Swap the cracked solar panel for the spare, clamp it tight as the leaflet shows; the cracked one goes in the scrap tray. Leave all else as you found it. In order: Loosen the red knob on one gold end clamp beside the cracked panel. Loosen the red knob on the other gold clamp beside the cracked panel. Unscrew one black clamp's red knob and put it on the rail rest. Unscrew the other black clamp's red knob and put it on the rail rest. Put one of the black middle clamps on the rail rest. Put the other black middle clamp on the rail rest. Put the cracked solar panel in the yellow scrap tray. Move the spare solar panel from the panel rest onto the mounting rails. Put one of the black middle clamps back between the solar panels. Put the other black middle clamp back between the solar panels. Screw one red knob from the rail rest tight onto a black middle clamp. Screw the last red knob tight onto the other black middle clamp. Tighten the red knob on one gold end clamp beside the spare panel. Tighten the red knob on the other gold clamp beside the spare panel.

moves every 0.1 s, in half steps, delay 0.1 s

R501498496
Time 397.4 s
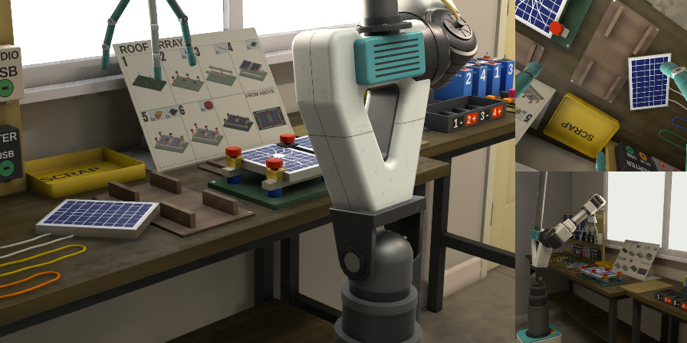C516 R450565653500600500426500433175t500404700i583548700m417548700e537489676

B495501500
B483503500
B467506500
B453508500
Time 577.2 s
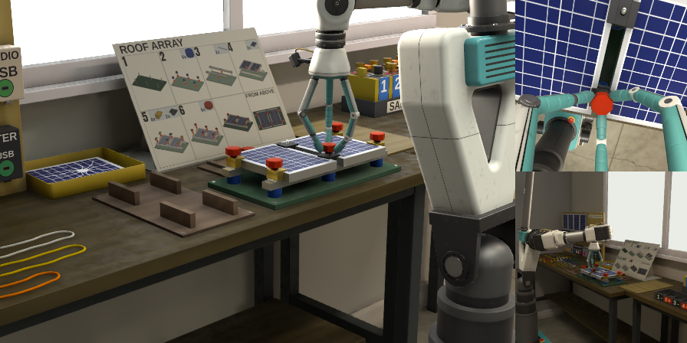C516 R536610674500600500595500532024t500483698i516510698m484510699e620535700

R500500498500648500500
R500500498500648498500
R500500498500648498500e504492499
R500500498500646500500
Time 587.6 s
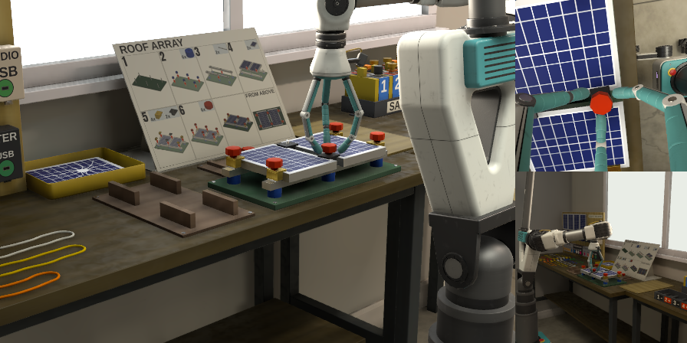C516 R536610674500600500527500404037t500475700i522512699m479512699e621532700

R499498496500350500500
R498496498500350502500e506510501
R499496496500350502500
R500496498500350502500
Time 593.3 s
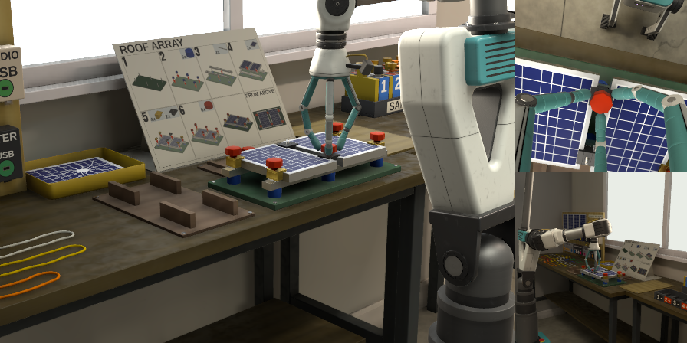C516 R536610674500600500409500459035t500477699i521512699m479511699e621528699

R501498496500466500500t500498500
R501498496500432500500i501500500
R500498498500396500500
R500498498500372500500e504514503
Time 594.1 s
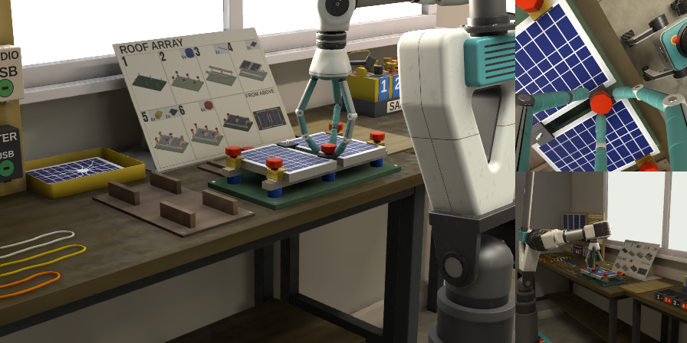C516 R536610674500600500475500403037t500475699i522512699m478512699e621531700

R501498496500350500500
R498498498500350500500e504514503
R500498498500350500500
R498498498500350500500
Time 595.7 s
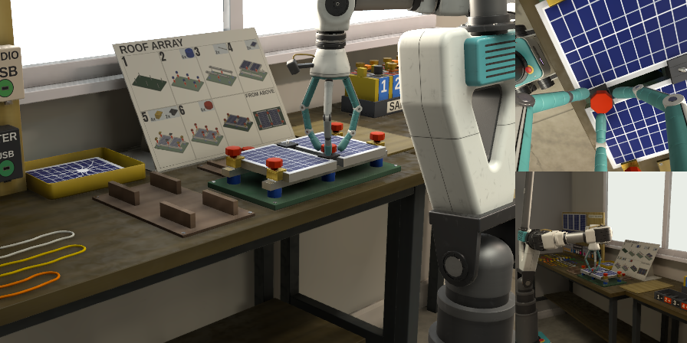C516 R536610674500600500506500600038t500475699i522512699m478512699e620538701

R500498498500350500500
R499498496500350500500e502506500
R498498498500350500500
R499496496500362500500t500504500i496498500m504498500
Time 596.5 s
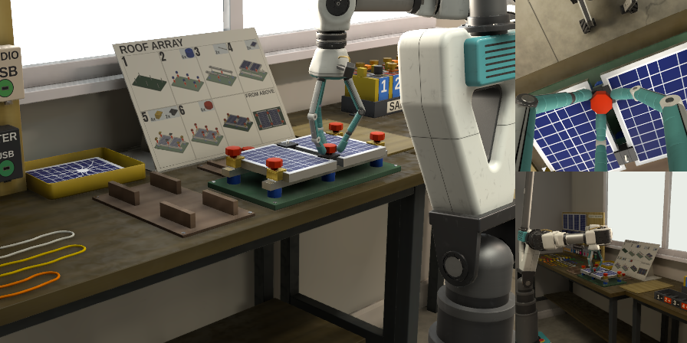C516 R536610674500600500401500510030t500479699i519511699m482510700e621540701

R500498498500596500500t500501500i499499500m502499500e506494499
R500498498500628500500t500509497i486493495m513492495
R498498498500644500500t500519493i473487489m524484489
R498498498500648500500t500525490i465484484m531480484e506494499
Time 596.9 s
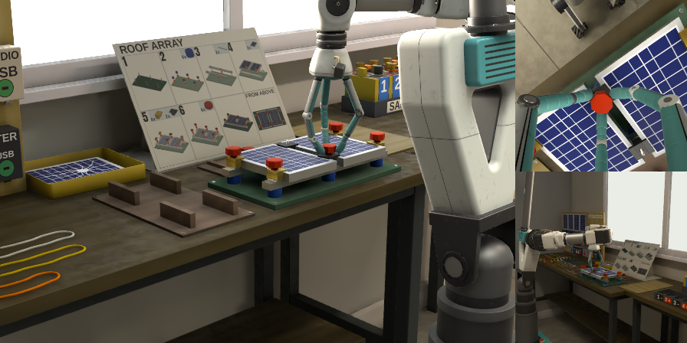C516 R536610674500600500418500557026t500481699i518509699m484510699e621539701

R500496498500650500500
R500496498500650500500i466486485
R500496498500650498500e504490499
R500496498500650498500
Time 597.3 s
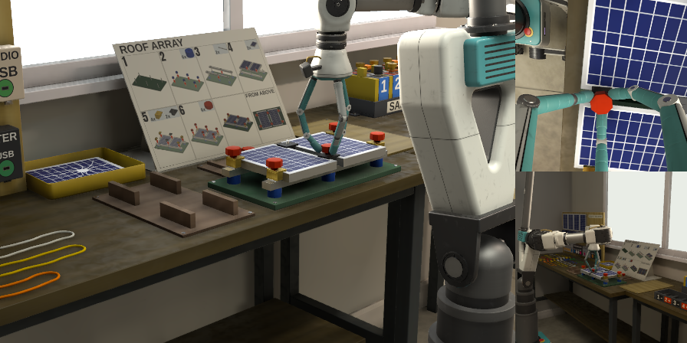C516 R536610674500600500476500597024t500482698i517508699m485510699e621539701

R500496498500650498500
R500496498502650500500i466487485m530480485e508492499
R502496498502650500500
R502496498502650500500i466488485m530479485e505486497
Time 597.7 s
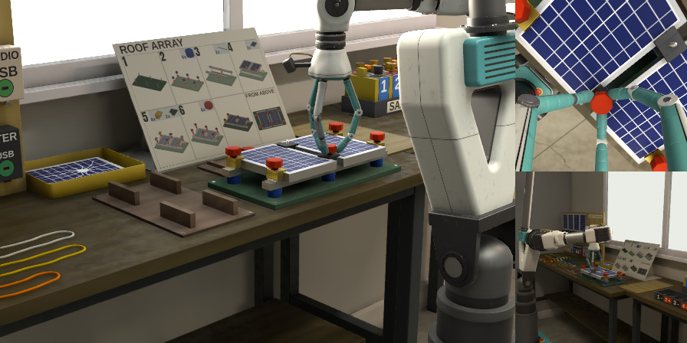C516 R536611674500600500556500583024t500482698i517508699m484510699e621537701

R502496498500650500500
R502496498500650500500
R503496496500650500500
R501496496500650500500i467488486m531481485e506492499
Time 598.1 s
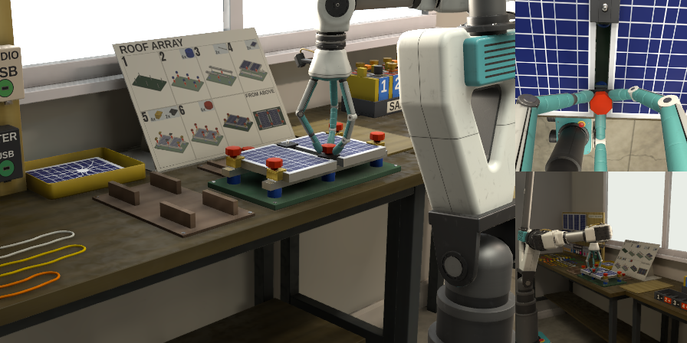C516 R536611674500600500599500515024t500482698i516508698m483508699e621535700

R501496496500650500500
R501496496500650500500
R501496496500650500500e503486496
R501496496500650500500
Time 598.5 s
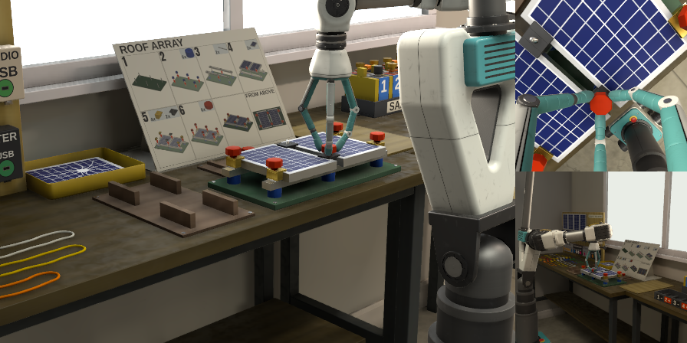C516 R536611674500600500577500437024t500482698i515509698m483508699e621534700

R501496496500650498500
R499496496500650498500t500515495i477491491m524487490
R499496496500650498500i478492492m523488491e498486498
R499496496502650500500m524487490
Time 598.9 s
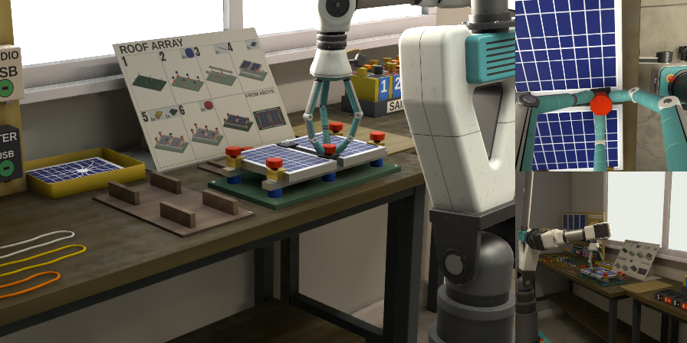C516 R537611674500600500505499400024t500482698i515510698m482509699e621532700

R499496496502650500500t500516495i476490491m526486489
R499496496502638500500t500508498i487495496m513493496
R498496498500616500500t500501500i499500500m500500501
R498496498500584500500t500499500i500501500m499500500
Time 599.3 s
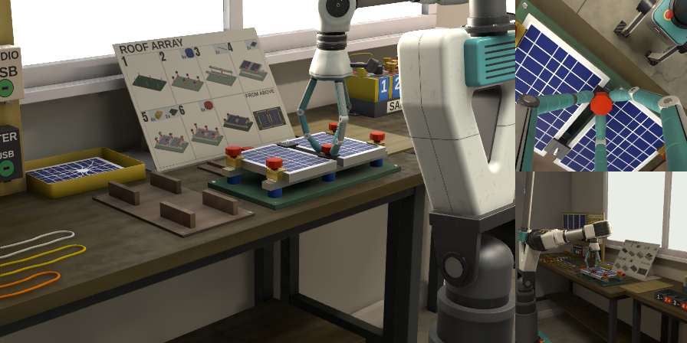C516 R537611674500600500430500428025t500482698i516510699m483509699e621530699

R498496498500548500500t500499500i501501500m498500500
Rt500499499i500502499m498501499
Rt500498499i501502499m498501499
R500498498m498501500
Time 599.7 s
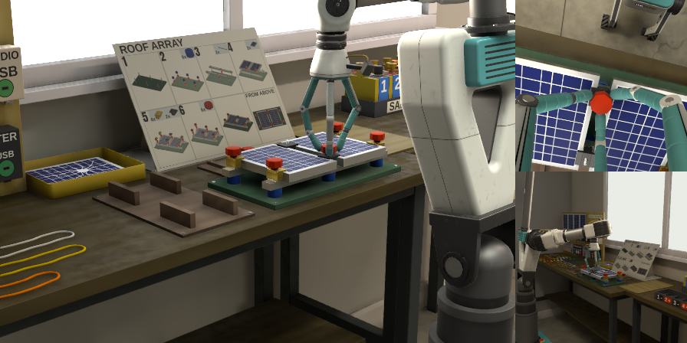C516 R536610674500600500409500458030t500479699i519511699m481510699e621529699

Rt500499500
R500498498500496500500
R501498496500476500500t500499501i501501501m499501500e506498499
R501498496500450500500t500498501i502501501
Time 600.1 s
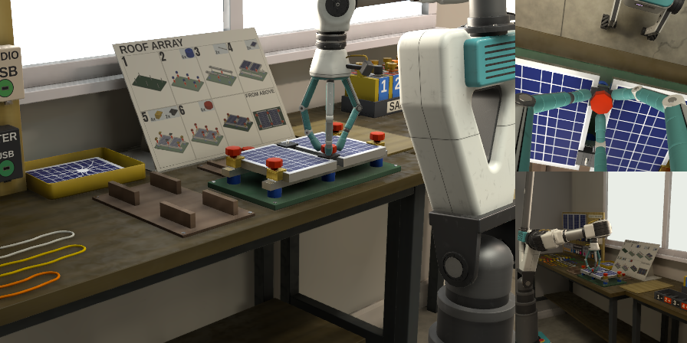C516 R536610674500600500410500456034t500478698i520512698m479511699e621529699

R501498496500414500500t500498501
R501500496500384500500m500501500
R498498498500362500500t500499500
R500498498500354500500t500499500i501500500e504514503
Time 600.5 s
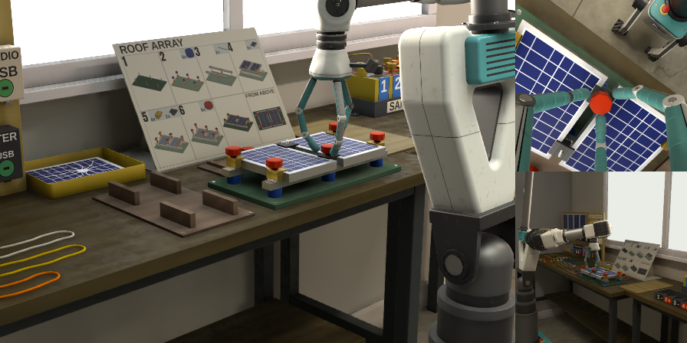C516 R536611674500600500447500415037t500476699i521513699m478512699e621531699

R500496498500350500500
R500498498500350500500
R500496498500350500500e504514503
R501498496500350500500
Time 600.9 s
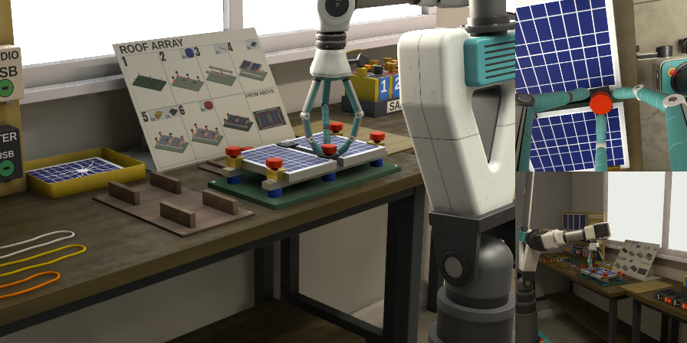C516 R536611674500600500517499401038t500475699i522513699m478513699e621532700

R499498496500350500500e504512503
R498498498500350500500
R498498498500350502500e506510501
R500498498500350502500
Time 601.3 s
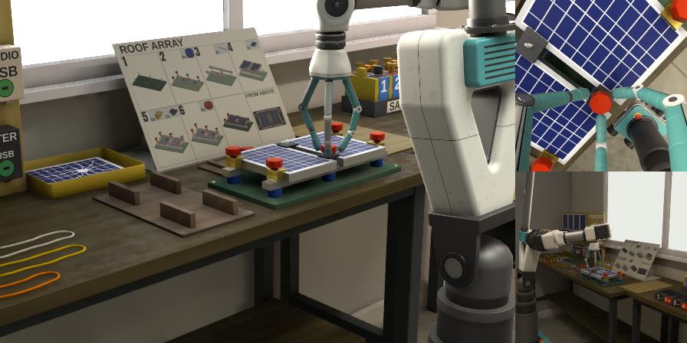C516 R536610674501600500584499446038t500475699i522513699m478513699e621534700

R500498498500350502500
R501498496500350500500e504510501
R501498496500350500500
R501498496500350500500
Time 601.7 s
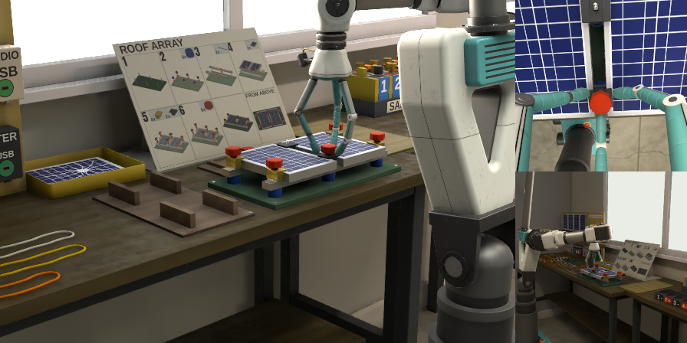C516 R536610674500600500593500536038t500475699i522513699m478513699e621535700

R501498496500350500500
R498498498500350500500e506512503
R498496498500350500500
R501496496500350500500
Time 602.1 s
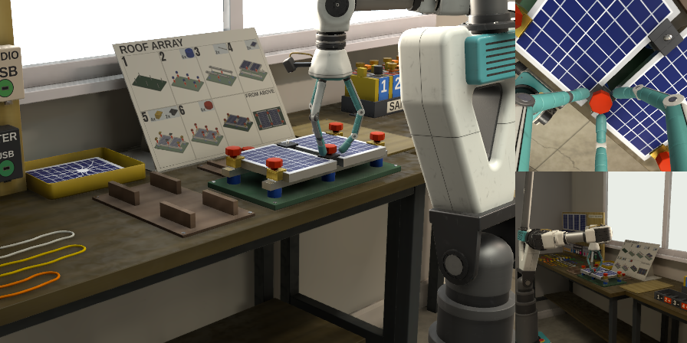C516 R536611674500600500545500589038t500475699i522513699m478513699e621537701

R500496498500350500500e506508501
R500498498500350502500
R500498498500350500500
R499500496500350500500e504508501
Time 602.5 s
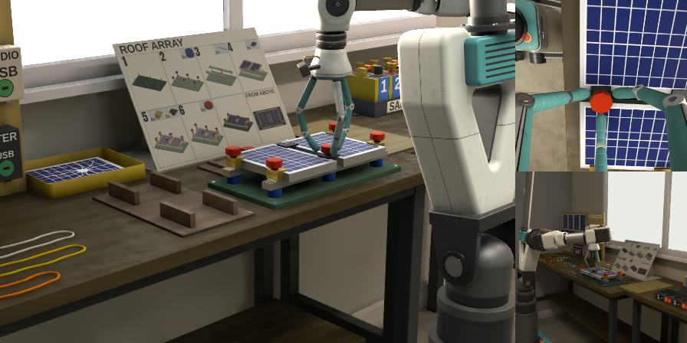C516 R536610674500600500464500593038t500475699i522513699m478513699e621538701

R499498496500350500500
R499498496500354500500t500502500i498499500m502499500
R500496498500374500500t500504500i496498500m504498500
R500498498500400500500
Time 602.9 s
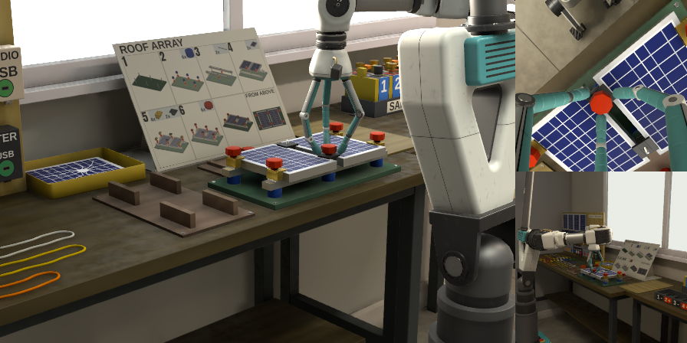C516 R536610674500600500404500529034t500477699i520512699m480512699e621540701

R500498498500436500500t500504500i497498500m504498500
Rt500504500i496498500m504498500
Rt500499500i496497500m499500500
Rt500506498i492495497m508495497
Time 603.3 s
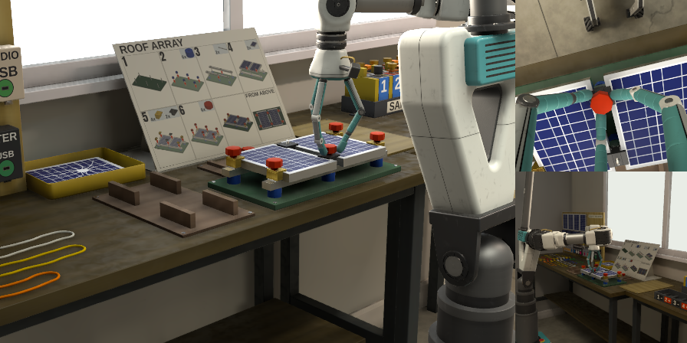C516 R536610674500600500400500502028t500480699i518511700m482510700e621541701

Rt500521492i474484488m528485488
Rt500529488i465479482m536480482
Rt500527490m535481484
hold
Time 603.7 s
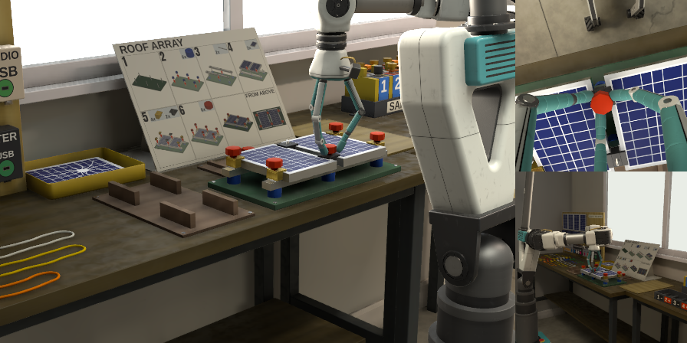C516 R536611674500600500400500502024t500482698i516510699m484508698e621541701

hold
Rm534482484
R499494494
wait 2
R497494495500522500500t500531487i459476477m541479478e502490498
R497494495500550500500t500535485i455473474m546477475
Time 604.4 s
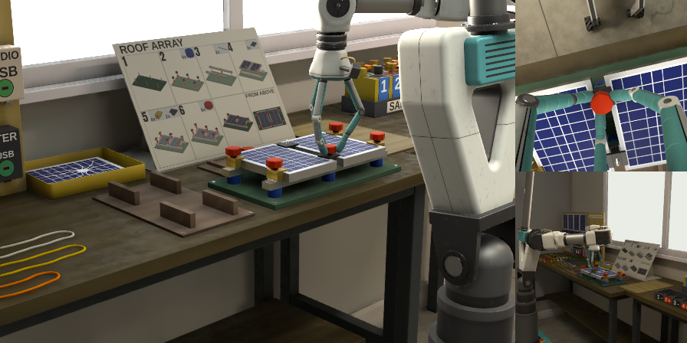C516 R536611674500600500400500502024t500482698i516510699m484508698e621541701

R499494496500588500500t500537484i453472472m548476473
R499494496500618500500
R499494496500638500500
R497494495500648500500e502490498
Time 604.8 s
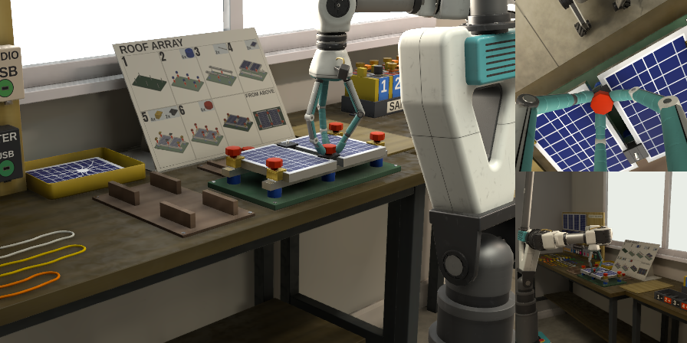C516 R536611674500600500408500539023t500483698i516510699m484508698e621540701

R497494495500650498500
R497492495500650498500
R497492495500650500500
R498492498502650500500t500536484m548477473e506492499
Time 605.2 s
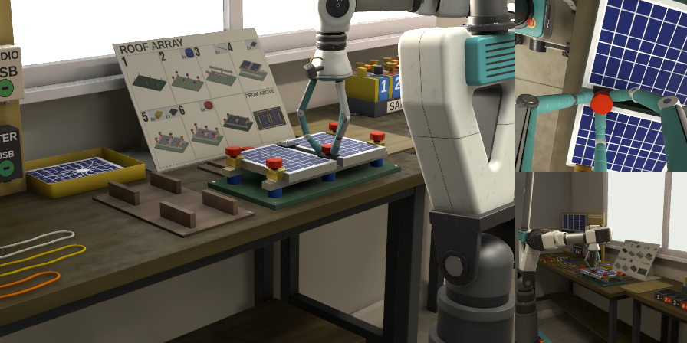C516 R536611674500600500466500594023t500483698i516510699m484508698e620538701

R498492498502650500500e508492499
R498492498500650500500e507486497
R498492498500650500500
R498492498500650500500
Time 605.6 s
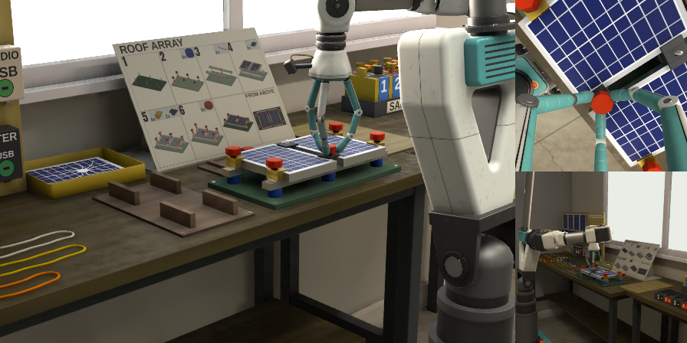C516 R536611674500600500546500589023t500483697i516510699m484508698e620537701

R500492498500650500500
R500492498500650500500e508492499
R500492498500652500500e505486497
R500492498500652500500i452473471m548477472
